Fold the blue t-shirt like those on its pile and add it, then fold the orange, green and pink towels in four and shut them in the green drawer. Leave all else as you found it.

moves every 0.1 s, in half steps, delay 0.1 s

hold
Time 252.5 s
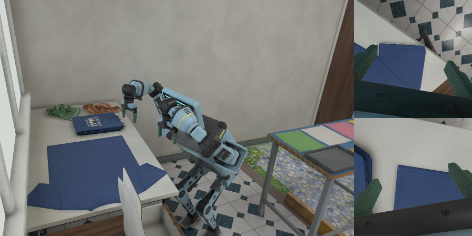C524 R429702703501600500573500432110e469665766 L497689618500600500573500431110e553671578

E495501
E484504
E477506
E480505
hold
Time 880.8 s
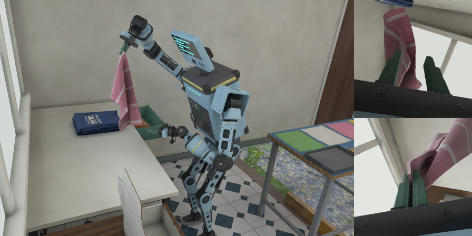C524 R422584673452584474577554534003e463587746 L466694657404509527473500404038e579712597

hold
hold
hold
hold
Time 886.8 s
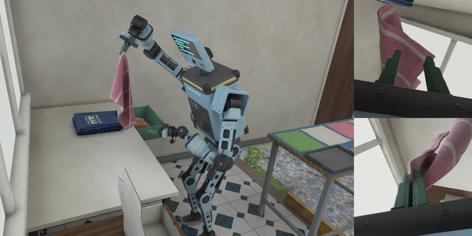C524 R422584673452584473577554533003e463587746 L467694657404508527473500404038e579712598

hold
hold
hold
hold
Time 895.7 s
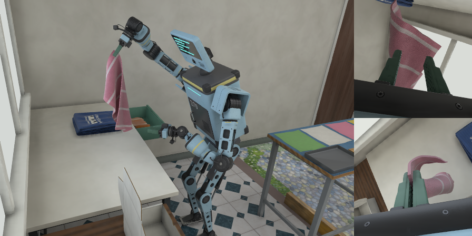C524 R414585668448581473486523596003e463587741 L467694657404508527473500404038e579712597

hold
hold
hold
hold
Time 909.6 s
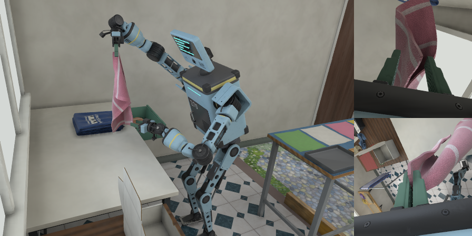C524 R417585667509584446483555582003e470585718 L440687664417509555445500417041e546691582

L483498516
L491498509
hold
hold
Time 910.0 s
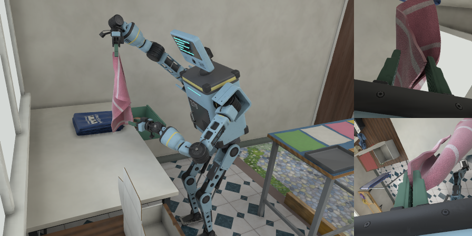C524 R417585667509584446483555582003e470585718 L437686667417509555445500417041e541691586

L500502500500500500486
hold
L500500500
hold
L501500498500500500487
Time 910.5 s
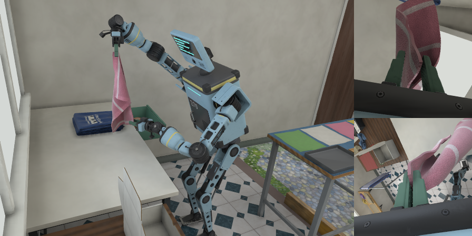C524 R417585667509584446483555582003e470585718 L437686667417509555445500417027e541691586

hold
hold
hold
hold
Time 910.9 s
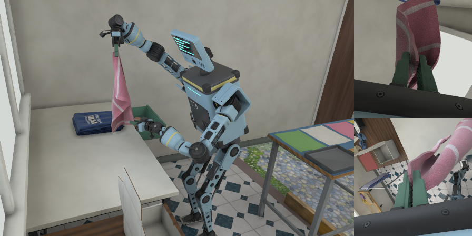C524 R417585667509584446483555582003e470585718 L437686666417509555445500417014e542691585

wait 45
L500500500500500500493
L500500500500500500493
hold
L500500500500500500495
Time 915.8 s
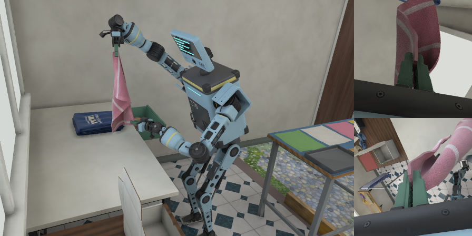C524 R417585667509584446483555582003e470585718 L437686666417509555445500417004e542691585

hold
hold
hold
hold
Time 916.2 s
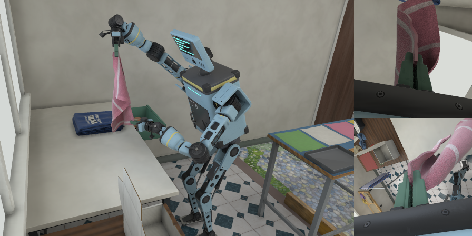C524 R417585667509584446483555582003e470585718 L437686666417509555445500417003e542691585

hold
hold
R497498501500504500500e470516544 L506498492498500499500
R500498504500508500500 L514498485495500497500
R505502513498514499500 L520496476490502493500
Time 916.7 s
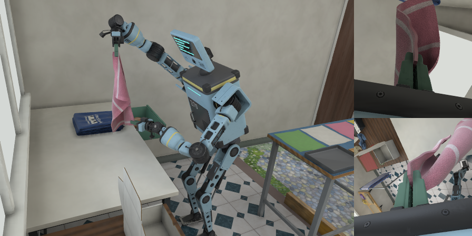C524 R417585667509584447483554582003e468586721 L438686666417509555445499417003e542690585

R511504514498520499500 L527488466486502491500
R513508515498524499500 L532484455486502491500
R514510513500522500500 L534484452486504493500e514430438
R511510514500520500500 L531482453486504493500
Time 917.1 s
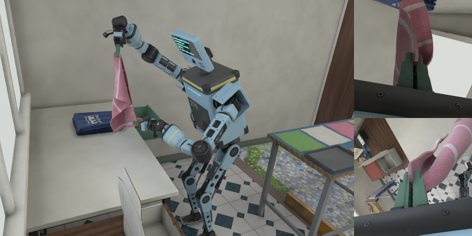C524 R419587670501584445495555584003e459593739 L443684659418518554444495417003e544682575

R509512513501520498500 L530480455486502491500
R508514515501522498500 L530482456485502490500
R510514516503524499500 L530482456483504490500
R510516516505526498500 L530480456481504489500
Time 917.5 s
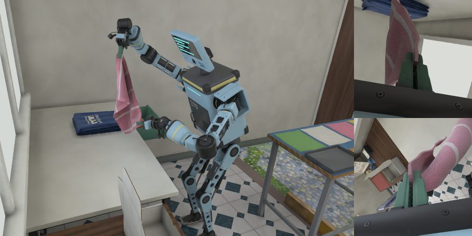C524 R421589672493584446508554584003e457597748 L450680648420529553442490419003e548667563

R508518515505524498500 L529478454479504488500
R508520515505524498500 L529476454481504489500
R508522515504524497500 L528476456481504489500
R510524516504522497500 L528476456480504491500
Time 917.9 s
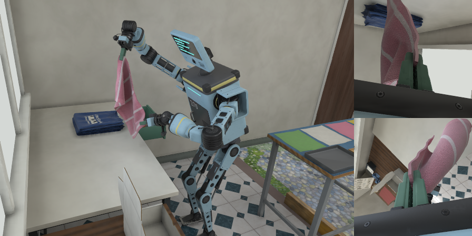C524 R423593676484586451524551582003e457598754 L456676638425543550439484422003e553649556

R510524516505522498500 L526474455482504491500
R510524516505522498500 L526472455483502490500e529436490
R510526516504524500500 L528472456481502489500
R509528518505524498500 L528470456479504488500
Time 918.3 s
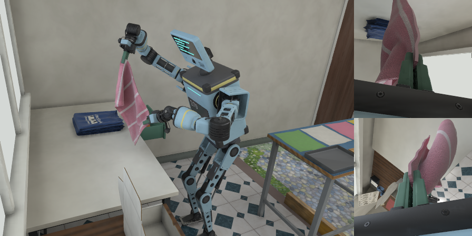C524 R425598679477587457538549579003e456600759 L462670628429554545436478426003e559635552

R512532517504524495500 L525470457477504487500
R513532515503524495500 L525468457477504487500
R513534515503522495500 L526468459477504487500
R515536514503520493500 L524466458476504486500
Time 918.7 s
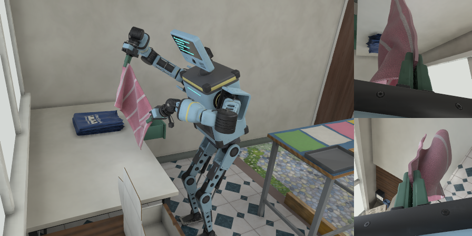C524 R427605683471589464552546572003e456602764 L468663619436567537432473432003e565626551

R518540513502520492500e501510521 L524464458476504486500
R518542513502520492500e503508521 L523464460476502486500
R516540512502520492500 L522466462476502486500
R517540510502520492500 L522466464476504486500e498466508
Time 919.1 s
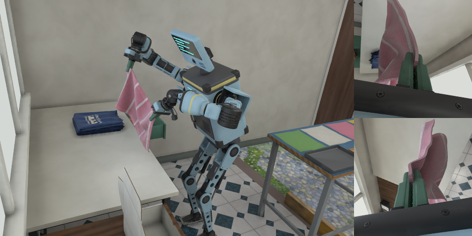C524 R431614686470591470564542564003e457604768 L473655610444579526428469439003e568620551

R515536510503522495500 L518466467476504486500e497462512
R514540509503520495500 L516470470476504486500
R514546509501518494500 L516472470476504486500
R514544509499516493500 L516466470475504488500
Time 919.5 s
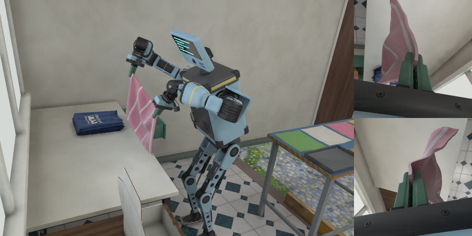C524 R434622688470592476575538554003e456607770 L478649603453587513423466447003e567613553

R515546510499516493500 L516468472476504486500
R514546507500514496500 L515470474476502486500
R514544504500514496500 L511472477476502486500
R510538502500512496500 L509478480477504487500
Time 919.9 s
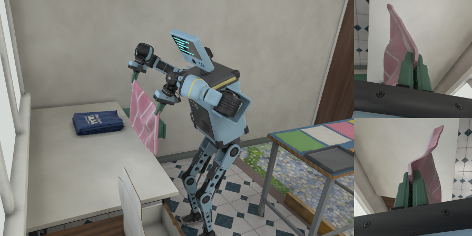C524 R438632690471593479582535544003e456611773 L481641597462593498418465455003e565607556

R506528501499510497500 L505484489483504490500
R504516502 L503492495489502495500
hold
hold
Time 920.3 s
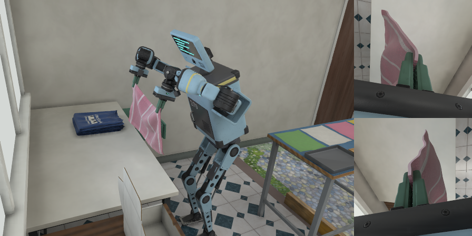C524 R439638690472594480586534539003e455613774 L483638594469594486414466461003e562603558

hold
hold
R500500500
hold
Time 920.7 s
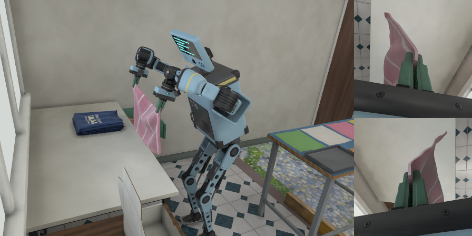C524 R439639690472594480586534539003e455613774 L483638594469594486415466461003e562603558

hold
hold
hold
hold
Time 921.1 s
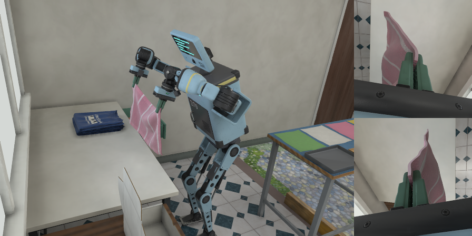C524 R439639690472594480586534539003e455613774 L483638594469594486415466461003e562603558

hold
hold
hold
hold
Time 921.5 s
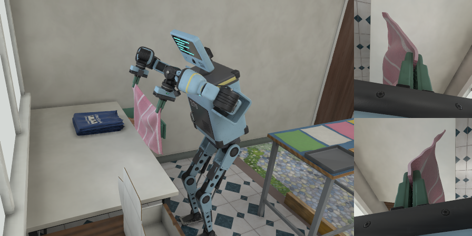C524 R439639690472594480586534539003e455613774 L483638594469594486415466461003e562603558

hold
hold
hold
hold
